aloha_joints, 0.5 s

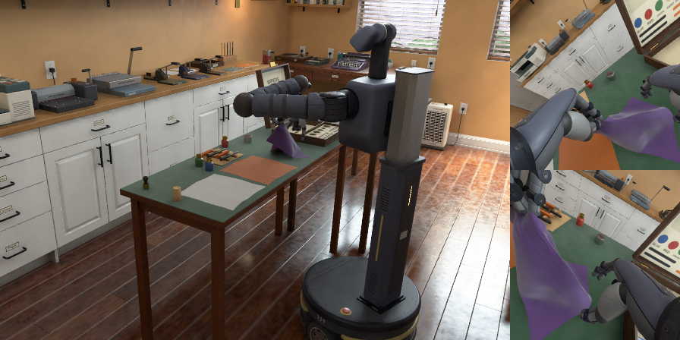R joints 74 34 -87 116 46 -65 72, 489 1 848, -7 20 -98, 94 34 0, 68, tips 15 5 125, 24 89 126, 7 88 126, -10 40 66, -21 39 60. L joints 85 44 -78 134 55 -104 99, 451 138 953, 3 -4 -100, -96 -27 -2, 0, tips 14 -43 122, 23 -50 125, 4 -53 125, -13 -47 121, -28 -49 109. Torso joints 613. Base. Camera -1050 1497 1510, 72 -59 -37, -62 -78 3
[1.491, 0.761, -1.363, 2.339, 0.961, -1.822, 1.724, 0.00, 0.014, -0.043, 0.122, 0.023, -0.050, 0.125, 0.004, -0.053, 0.125, -0.013, -0.047, 0.121, -0.028, -0.049, 0.109, 1.295, 0.587, -1.512, 2.019, 0.804, -1.134, 1.261, 0.71, 0.015, 0.005, 0.125, 0.024, 0.089, 0.126, 0.007, 0.088, 0.126, -0.010, 0.040, 0.066, -0.021, 0.039, 0.060, 0.613, 0.000, 0.000, 0.000]

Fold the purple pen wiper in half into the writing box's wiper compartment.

[1.490, 0.762, -1.364, 2.339, 0.959, -1.822, 1.725, 0.00, 0.019, -0.067, 0.110, 0.019, -0.032, 0.117, 0.005, -0.045, 0.121, -0.013, -0.047, 0.121, -0.028, -0.049, 0.109, 1.220, 0.568, -1.562, 1.977, 0.695, -1.077, 1.289, 0.73, 0.015, 0.005, 0.125, 0.024, 0.089, 0.126, 0.007, 0.089, 0.126, -0.010, 0.040, 0.066, -0.021, 0.039, 0.059, 0.613, 0.000, 0.000, 0.000]
